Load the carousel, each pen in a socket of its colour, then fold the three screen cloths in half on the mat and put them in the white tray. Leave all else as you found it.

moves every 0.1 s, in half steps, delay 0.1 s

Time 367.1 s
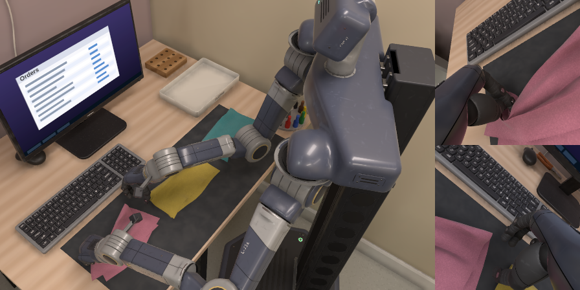C549 R449767428500600494414503550040t515519624i523574626m506574625r490540566l478539560e538736457 L428779383504600503587498450000t510437617i522456623m506423623r489457556l478458551e512711325

L497482505
L493486507500506500500
L489492508500510500500
L486496509500512500500
L482496512500514502500e476490513
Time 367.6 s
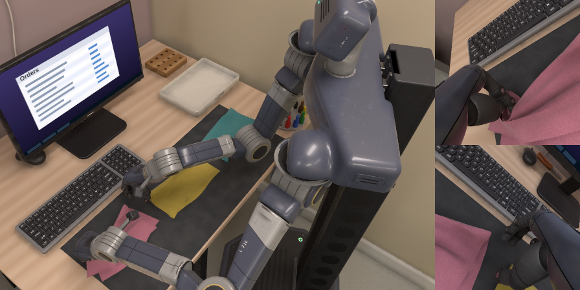C549 R449767428500600494414503550040t515519624i523574626m506574625r490540566l478539560e538736457 L426776384505600503584498446000t510437617i522457623m506423623r489457556l478458551e508709326

L482494512500514502500
L484494509500514502500
L484496511500514502500
L484496511500514500500
L482496512500514500500
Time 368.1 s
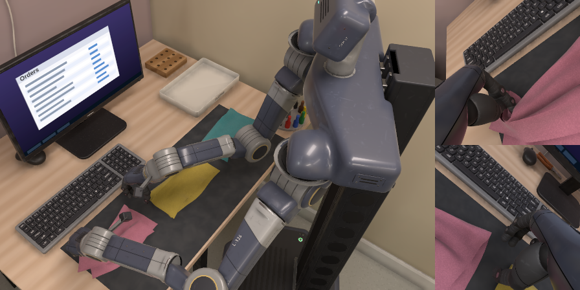C549 R449767428500600494414503550040t515519624i523574626m506574625r490540566l478539560e538736457 L420776387504600503576499435000t510437617i522457623m506423623r489457556l478458551e502708331

L482496510500514502500
L484496510500514502500
L486496509500512502500
L491496508500508500500
L495498505500506500500
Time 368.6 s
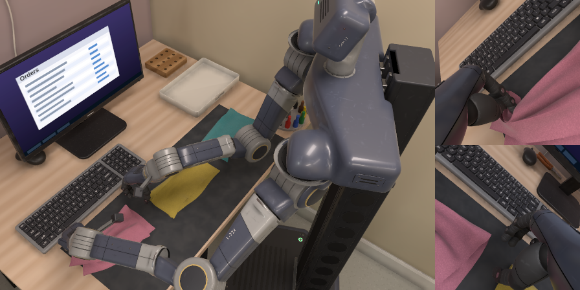C549 R449767428500600494414503550040t515519624i523574626m506574625r490540566l478539560e538736457 L415775389504600503568500426000t510437617i522457623m506423623r489457556l478458551e498708336

hold
hold
L502498502
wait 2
L502500502i497509495m500502500
L502504502t506501500i499503498m500505501r500501502l500500501
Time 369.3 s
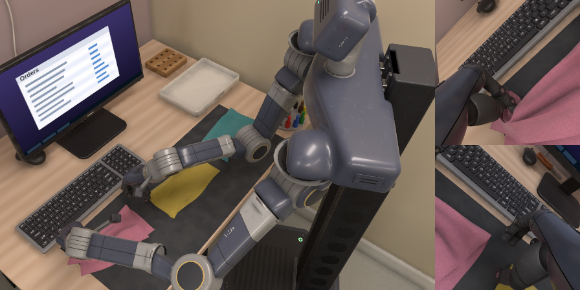C549 R449767428500600494414503550040t515519624i523574626m506574625r490540566l478539560e538736457 L414775390504600503566500425000t510437617i522457623m506423623r489457556l478458551e497708337

L502504502t504521506i503487502m500506501r500501504l501502505
L502502502t503527507i503483503m500514501r501503507
Lt501540507i503472503m500505500r500502508l501502506
Lt507542506i502465503m500494500r500501505
Lt510546502i499469500m500489500r500500502l500501503
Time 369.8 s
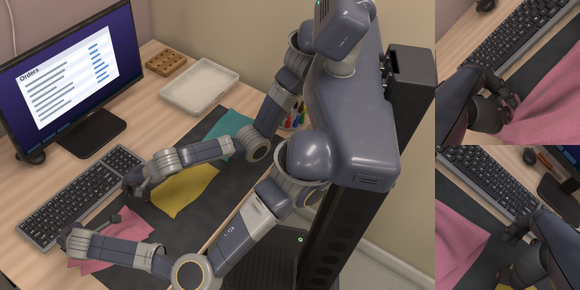C549 R449767428500600494414503550040t515519624i523574626m506574625r490540566l478539560e538736457 L414776390504600503566500425025t512471624i525433625m506431625r490460565l479461558e497709338

Lt504518500i499486500m500492500r500500502l500500502
Lt500503500i500499501r500500501
Lt498493501
Lt499493501i500504501
Li500502500
